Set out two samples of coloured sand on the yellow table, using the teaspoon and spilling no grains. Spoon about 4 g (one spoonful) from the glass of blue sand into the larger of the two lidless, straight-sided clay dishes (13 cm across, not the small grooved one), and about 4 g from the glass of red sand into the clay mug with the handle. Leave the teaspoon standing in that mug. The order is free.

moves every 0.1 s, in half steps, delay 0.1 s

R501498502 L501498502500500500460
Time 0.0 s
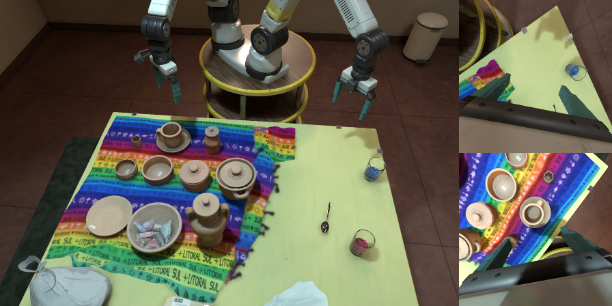C550 R437706496500600500437500578110e461606575 L605711476500600500563500422110e561596536

L500500500500496500460
L499502496500488500460
L498502488500476500460
R499500504 L497506478500464500460
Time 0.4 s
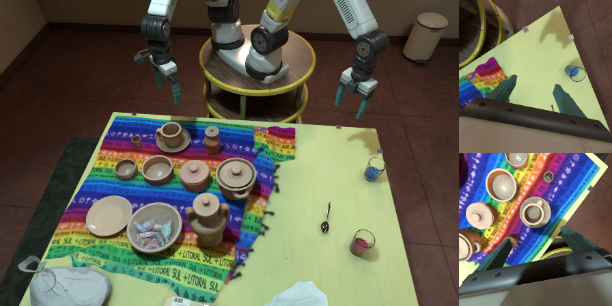C550 R437706496500600500437500578110e461607575 L605711474500600500570500429070e561596535

L494510470500452500463
L494512464498440501500
L493512460498434501500
L492514458500432500500
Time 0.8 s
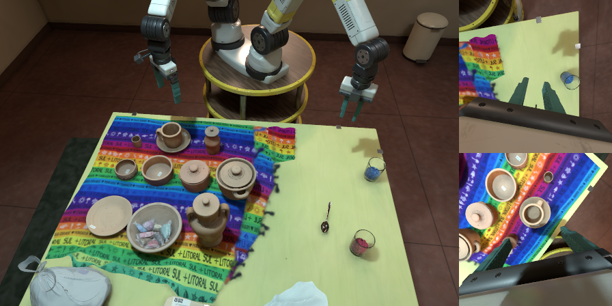C550 R437707496500600500437500578110e461607575 L603714466500600500594500465033e564599529

L490514457499432498500
L490516459499432498500
R501498504 L491516461500432500500
L491516461498432501500
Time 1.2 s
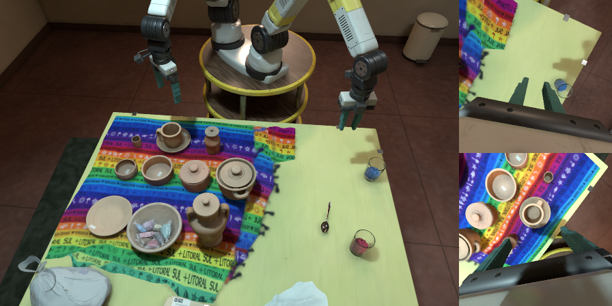C550 R437707496500600500437500578110e461607575 L601717457500600501600500510033e565602523

L490516459498432501500
L490518459500432500500
L490518459500432500500
L488518460497432499500e498522465
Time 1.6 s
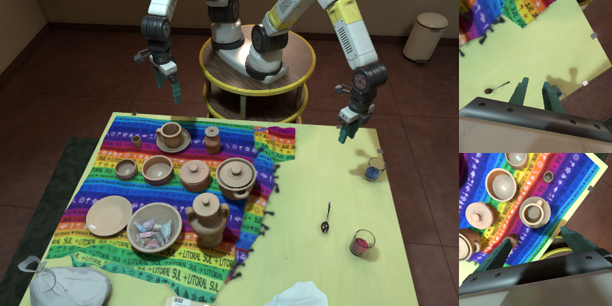C550 R437707496500600500437500578110e461606575 L599722446500600501577500563033e564608512

L489520462497432499500
L491520461500432500500
L488522460500432500500
L488524460500432500500
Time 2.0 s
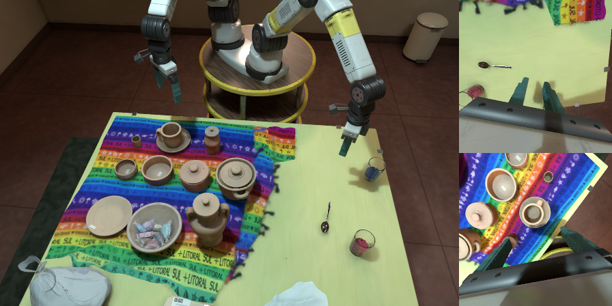C550 R437707496500600500437500578110e461606575 L596727437500600501535499594033e563613504

L488524460498432501500
L488524460497432499500
L488526460499432498500
L488528460500432500500
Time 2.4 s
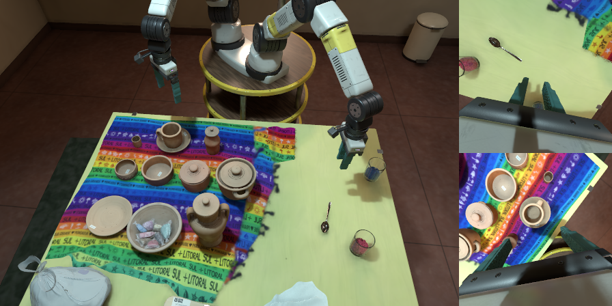C550 R437707496500600500437500578110e461606575 L594733427500600501484499599033e559621495

L488532460498432501500
L486534458497432499500
L485538456499434498500
L487542456500434500500
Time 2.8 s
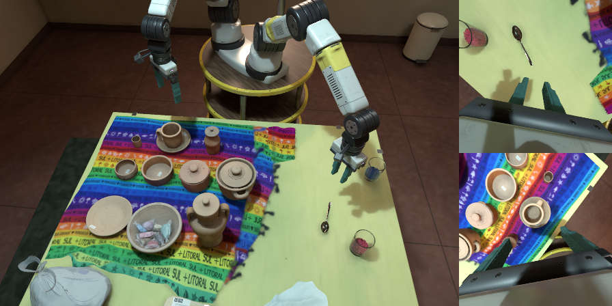C550 R437707496500600500437500578110e461606575 L591741417500600501437500578033e554630485

L486554454498434501500e490564457
L484566453498434501500e491574455
L486572458497450499500e490576459
L490574470499472498500
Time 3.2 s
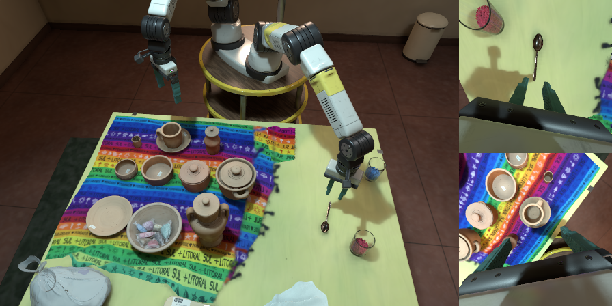C550 R437707496500600500437500578110e461606575 L588754408499600501410499544033e553642478

L494562483
L498544494498498501500
L500522500
L501508502
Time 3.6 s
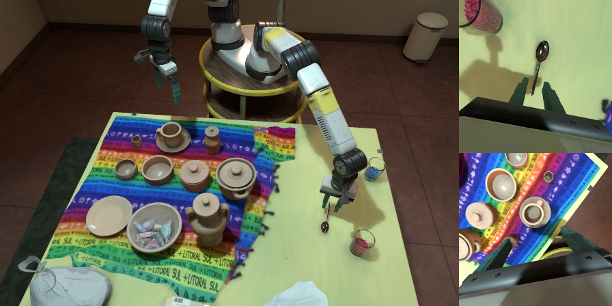C550 R437707496500600500437500578110e461606575 L587766404500600501407499537033e552654472

hold
hold
L501496502
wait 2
L501494504
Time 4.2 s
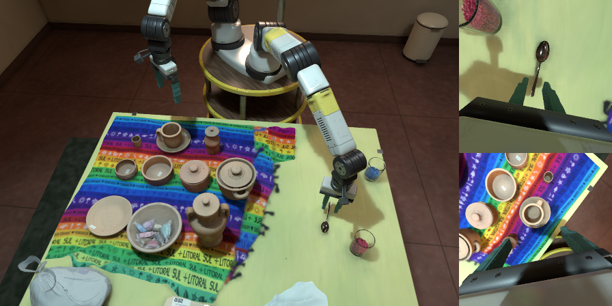C550 R437707496500600500437500578110e461606575 L587767404500600500407500537033e552654472

hold
L499496504
hold
hold
hold
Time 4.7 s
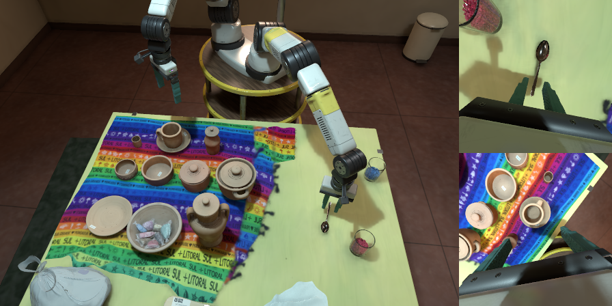C550 R437707496500600500437500578110e461606575 L587766404500600500407500537033e552654472

L501502502
L501508502
L501510502
L501508502
L499506503
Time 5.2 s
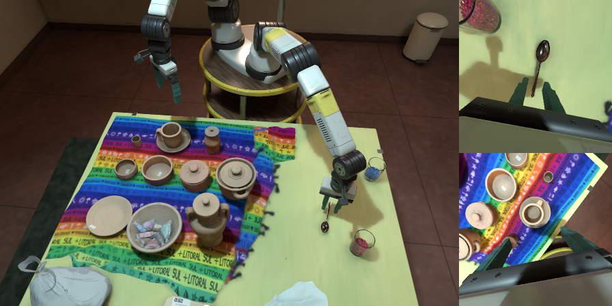C550 R437707496500600500437500578110e461606575 L587768404500600500407500537033e553655472

L499506503
L499508503
L501508502
L501508502
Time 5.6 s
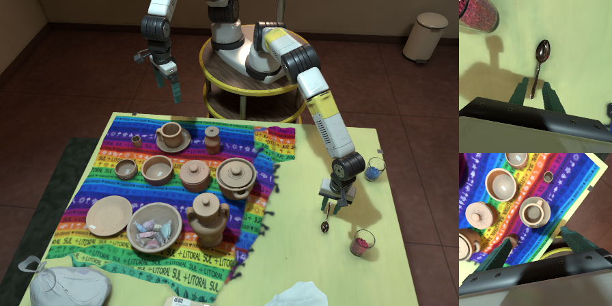C550 R437707496500600500437500578110e461606575 L586770404500600500407500537033e553656471

L501508502
L501508502
L501508504
L499506504
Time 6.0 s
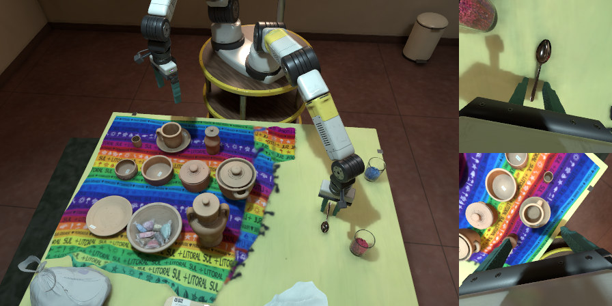C550 R437707496500600500437500578110e461606575 L587773404500600500407500537033e553658471

L499504503
L501504502
L501504502
L501498502
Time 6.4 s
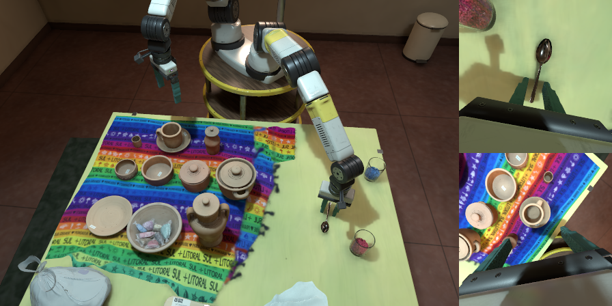C550 R437706496500600500437500578110e461606575 L587774404500600500407500537033e553659471

hold
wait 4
L499498504500498500496
hold
hold
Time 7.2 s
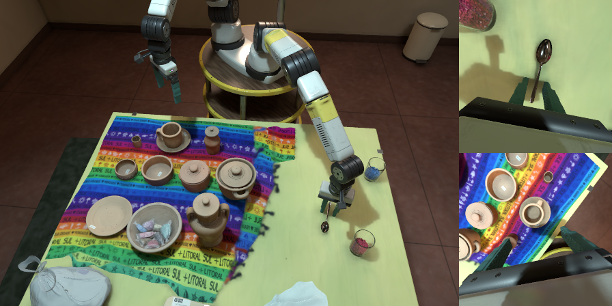C550 R437707496500600500437500578110e461606575 L587774404500600500407500536033e553658471

L501498502
L501498502500500500496
hold
L501498502500500500496
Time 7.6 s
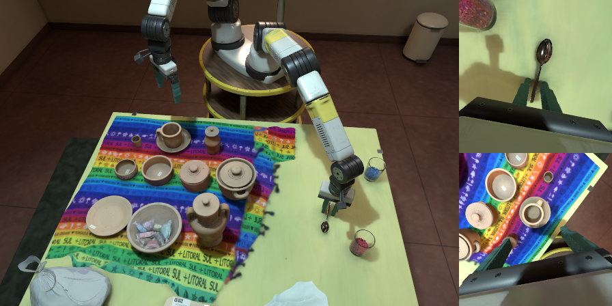C550 R437707496500600500437500578110e461606575 L587774404500600500407500536025e553659471

hold
L501498502498500501496
hold
L499498503500500500496
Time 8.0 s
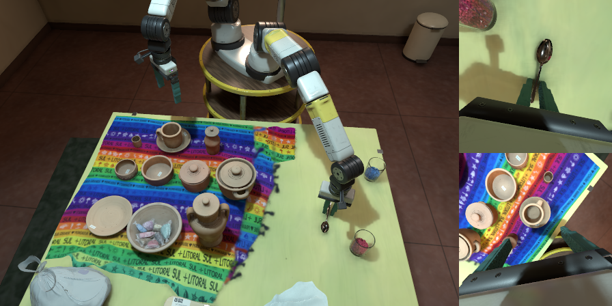C550 R437707496500600500437500578110e461606575 L587774404500600500407500536017e553658471

hold
L499498503500500500497
hold
L501498502500500500497
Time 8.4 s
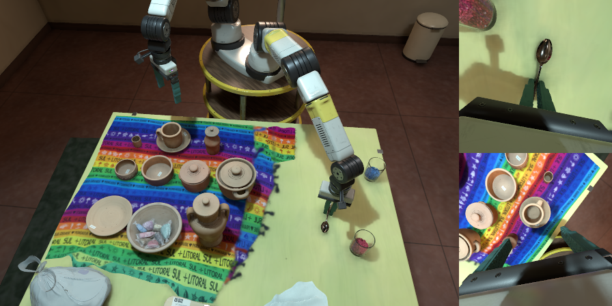C550 R437707496500600500437500578110e461606575 L587774404500600500407500536010e553658471

hold
hold
hold
L501498504500500500497
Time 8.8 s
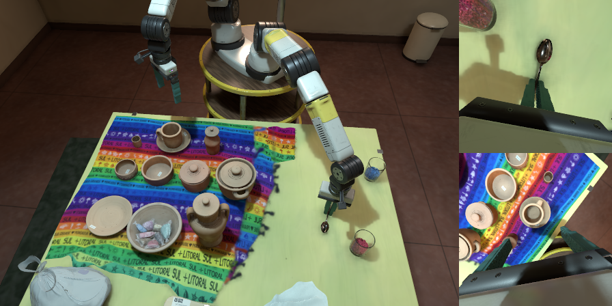C550 R437707496500600500437500578110e461606575 L587774404500600500407500536007e553659471

L501498504500500500506
hold
L499500504498500501506
hold
L499500504500500500500
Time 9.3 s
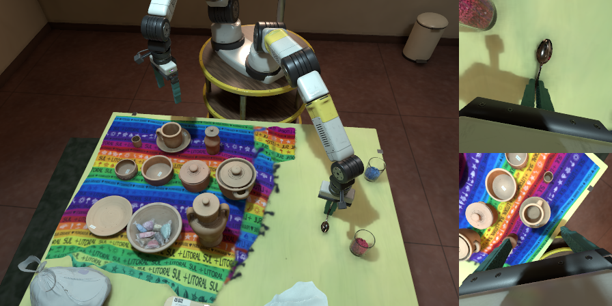C550 R437707496500600500437500578110e461606575 L587774404500600500407500536007e553658471

hold
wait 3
R504492501497500499460 L499484503
R508486497492500496460 L499464503
R513484495487500492460 L497442503
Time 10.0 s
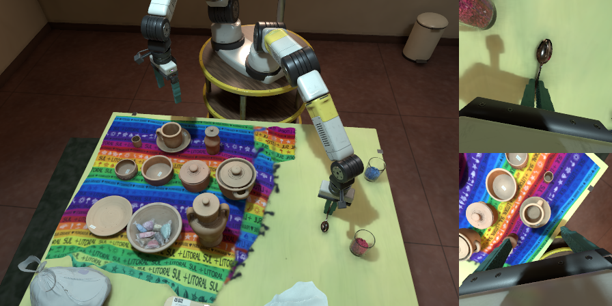C550 R438706496501600499437501578110e461606577 L586772404500600500407500536007e552656472

R520484491483498487460 L494428506
R529486486478498484460 L487412506500502500500
R533488480473498482460 L480404509500504500500
R536488481472498480467 L474402515500506500500
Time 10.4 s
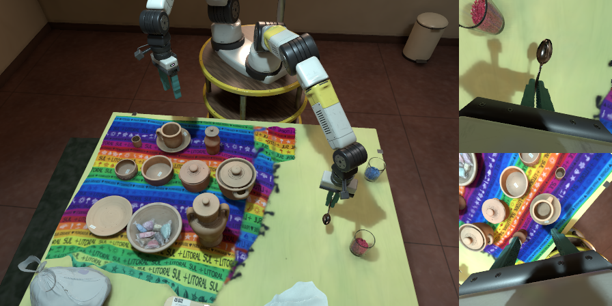C550 R442703493509599487437516576062e459604581 L585758405500600500407500537007e550647475

R535488479470498481500 L466404518500510500500
R537490479470498481500 L458408521502512499500
R537490479469498479500 L451414523502516499500
R537490479469498479500 L443420526500520500500
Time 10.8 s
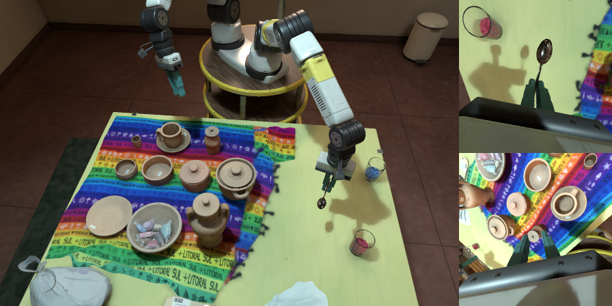C550 R450701488523591466440541569029e455602589 L577737408500600499410500543007e545632482

R538490481469498479500 L438424530500520500500
R539490478470498481500 L433430533502522499500
R539492478470498481500 L428436535503526501500
R539492478469498479500 L424444539501528502500
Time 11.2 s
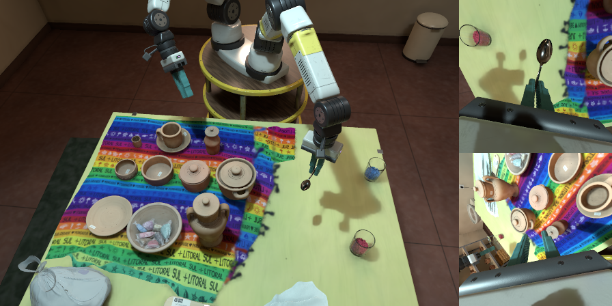C550 R458699483537577448447564556029e448603594 L564720414501600500418501557007e538619492

R539490478469498479500 L421448542500528500500
R541492478469498479500 L420454544500528500500
R541494478469498479500 L419460547500530500500
R541492478470498481500 L418466549501530502500e493466549
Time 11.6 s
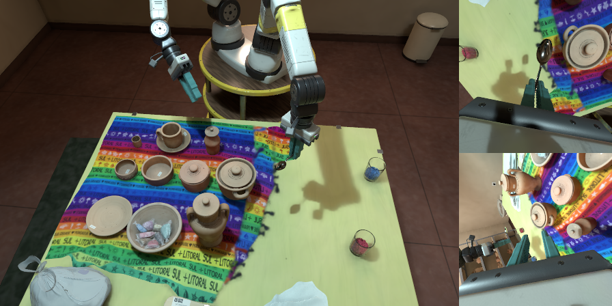C550 R468698476549554432460584537029e426616597 L544708424500600500434501575007e533607507

R543492477470498481500 L418470551501530502500e497472546
R541492478473498482500e387656497 L428476550500528500500e495476540
R535494479475498483500 L435482545502524499500
R538496481478498484500 L441486543503522501500
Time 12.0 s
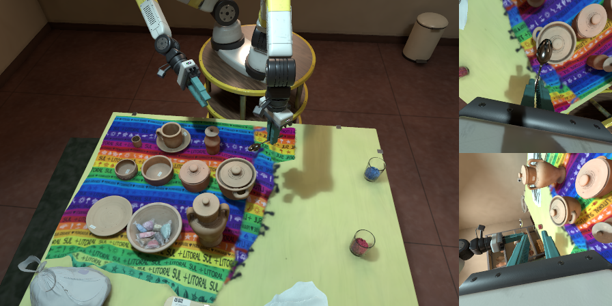C550 R477696471556532424471594518029e402648597 L527703434500600499453501588007e532601517

R538498476478498484500 L442490545501522502500
R542498473476498485500 L442492547500522500500
R545504470481500488500e502660457 L449496547500522500500
R547512465486500490500e520620449 L450502545500520500500
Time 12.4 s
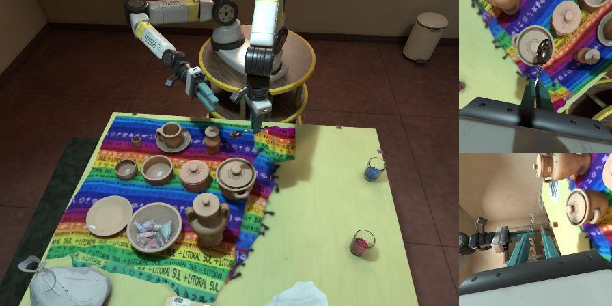C550 R485696464560512421482598502029e396688590 L514701444500600500468500595007e532597524

R541514467492500494500e524584454 L462506536500516500500
R528512476e519548468 L477510525501510502500
R517508488 L488508515501506502500
hold
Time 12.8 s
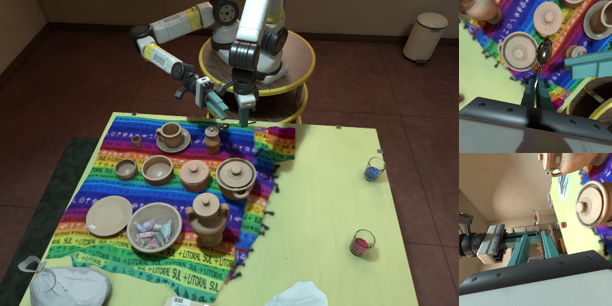C550 R493699458560507420485599497029e400701582 L507703450500600500478500598007e532596526

hold
hold
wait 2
R502496506 L500498500
hold
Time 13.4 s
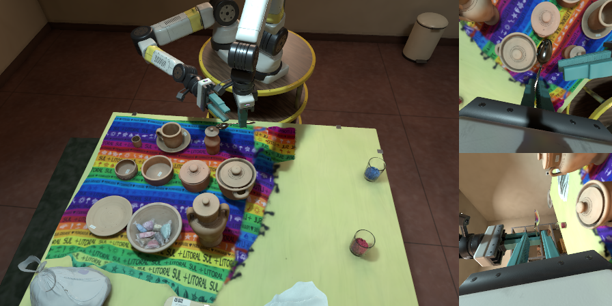C550 R493699457560507420485599497029e400701582 L507703450500600500479500598007e532597526

hold
hold
R504498499
R509500490
R518502479
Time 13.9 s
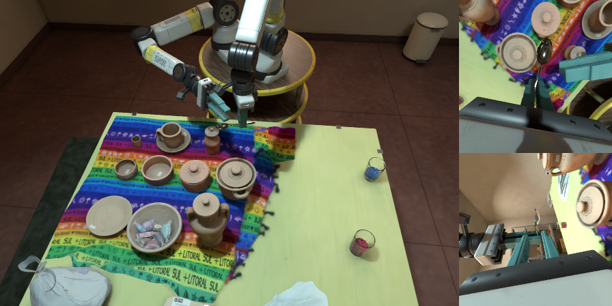C550 R494699457560507420485599497029e401701581 L506703450500600500479500598007e532597526

R525502468
R528502463
R526502466
R519502476
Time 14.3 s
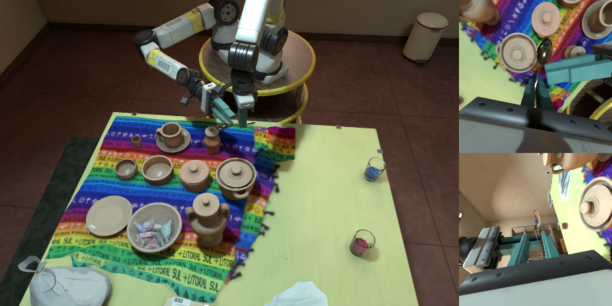C550 R499700449560507420485599497029e406702572 L506703450500600500479500598007e532597526

R511500488
R505498496
hold
R502500499
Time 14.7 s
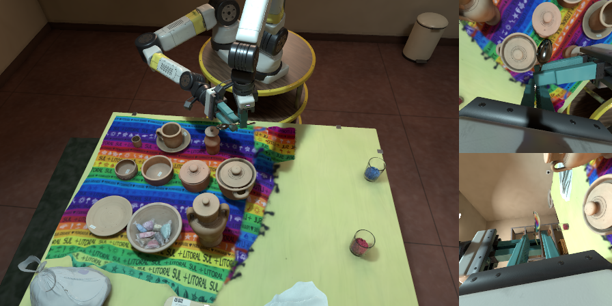C550 R501700447560506420486599497029e407703571 L507703450500600500479500598007e532597526

R502500499500500500471
hold
hold
hold
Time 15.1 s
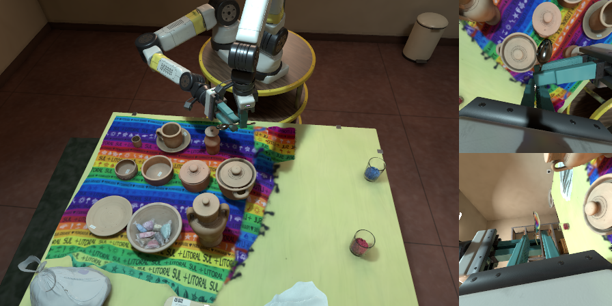C550 R501700446561506421486599496025e407703571 L507703450500600500479500598007e532597526

L498498507
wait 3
L499498504500500500520
hold
hold
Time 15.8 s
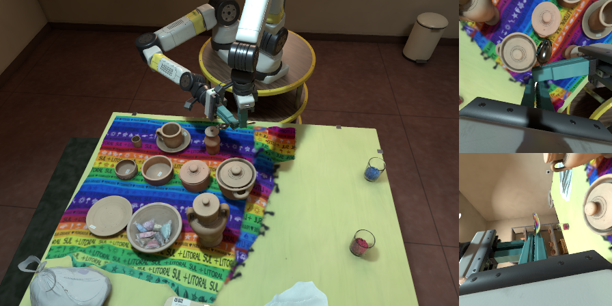C550 R501701446560506421486599497002e407703570 L507703450500600500479500598007e532597526

hold
hold
hold
L501498502499500504500
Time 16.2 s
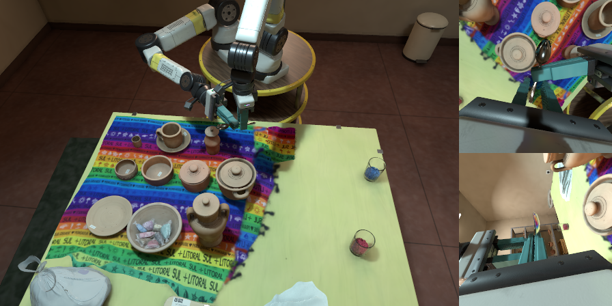C550 R501701446560506420486599497002e408703570 L507703450500600500479500598027e532597526

L501498502498500511500
L501498504494500521500
L503498503493500528500
L503496503493500534500
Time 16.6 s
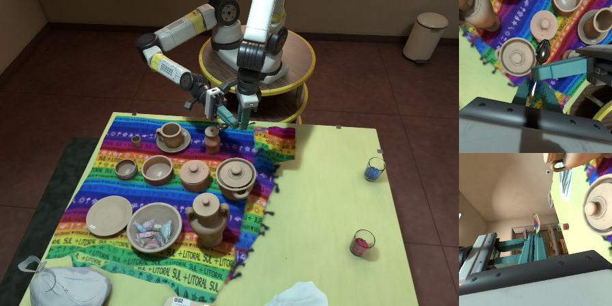C550 R501701446560506421486599497002e408703570 L507703450489599498479500598027e534596528

L503496503493500536500
L506496504491500537500
L506498504491500537500
L506496504491500537500
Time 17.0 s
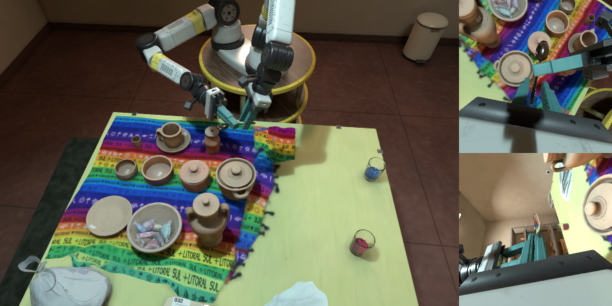C550 R501701446560506420486599497002e408703570 L508703451459591491479500598027e542594531

L504496505492500539500
L504498505492500539500
L505498502491500537500
L503496503491500537500
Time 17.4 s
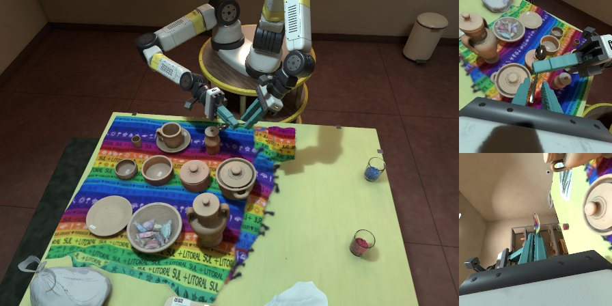C550 R501701446560506420486599497002e408703570 L509703451438577487479500598027e545595530

L501498504491500537500
L501498504491500537500
L501498504492500539500
L501498502492500539500
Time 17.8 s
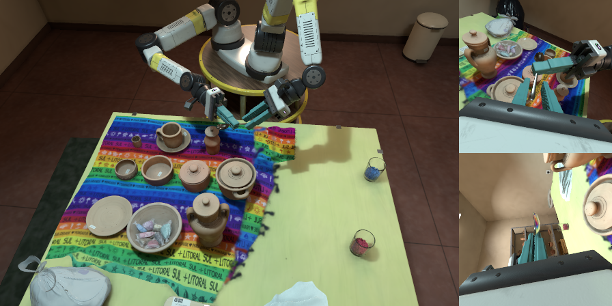C550 R501701446560506420486599497002e408703570 L509703451419556482479500598027e547599522

L499498503491500537500
L499498504491500537500
L501498504491500537500
L501498502491502537500
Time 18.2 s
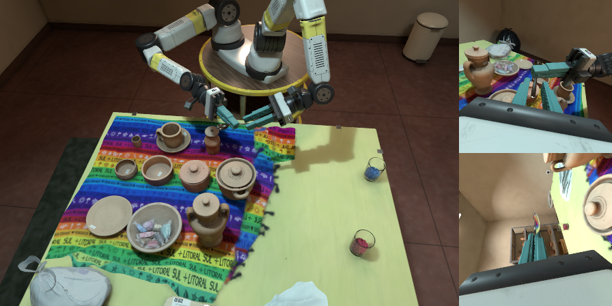C550 R501701446560506420486599497002e408703570 L509703451407530479478500598027e551607509

L499498503493502536500
L501498504494500532500
L501498504494500525500
L499498504497500516500
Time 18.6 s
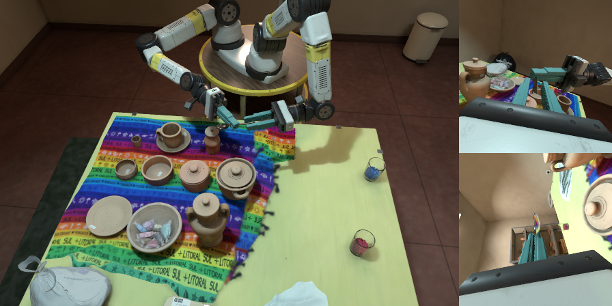C550 R501701446560506420486599497002e408703570 L509703451402503479479500598027e557620495

L499498504
hold
hold
L501498502500500500473
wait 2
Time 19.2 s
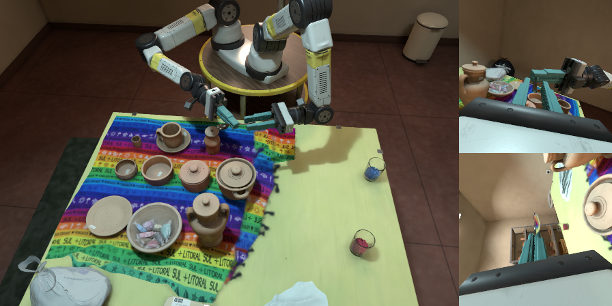C550 R501701446560506420486599497002e408703570 L509703451402500479479499598027e558621494

hold
hold
hold
hold
hold
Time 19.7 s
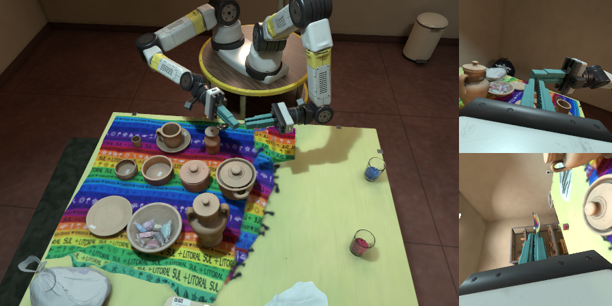C550 R501701446560506420486599497002e408703570 L509703451402500479479499598009e558621494

R501498504500500500531
hold
hold
hold
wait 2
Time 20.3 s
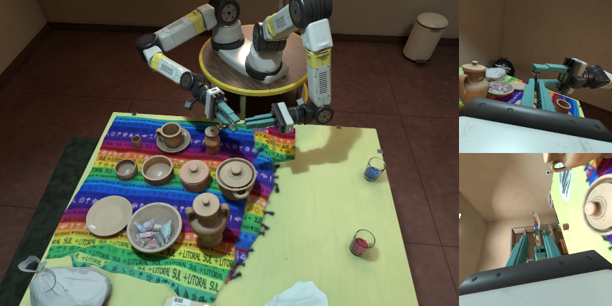C550 R501701446560506420486599497033e408703570 L509703451402500479479499598009e558621494

R494498508
R487496517
R473494532
R458494544
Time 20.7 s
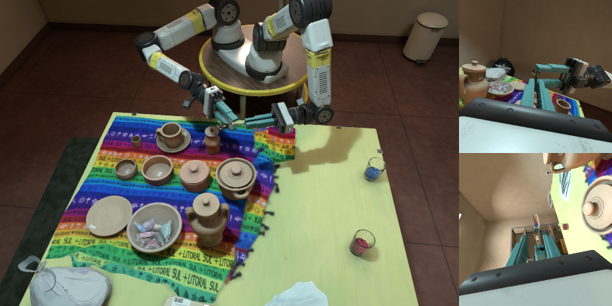C550 R498700450560506420485599497033e405702574 L509703451402500479479499598009e558621494

R445494555 L504504505
R432494561 L510514505497498499500
R422496563 L528518507498492494500
R416496563500500500500 L549518515501486489500
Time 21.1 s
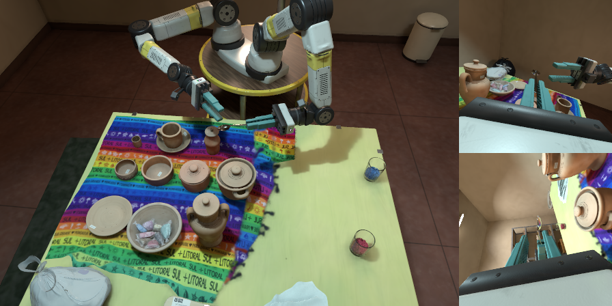C550 R483700462560506420486599497033e396692591 L512705451403502476476500597009e559622493

R415492561500502500500 L572512520503482484500
R414494559500506500500 L592506521506478481500
R412496558500508500500e487452585 L601500523508474480500
R411494556498510501500e492454583 L603494524510474480500
